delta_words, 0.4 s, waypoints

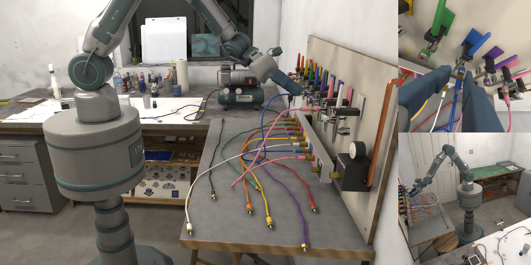R 311 250 934, 77 55 -33, -18 -32 -93, 28. Base. Camera 1363, -2 38 92, 100 4 0

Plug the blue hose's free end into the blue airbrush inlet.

R left 2 up 1 near 3 tipaway 0 B500500500
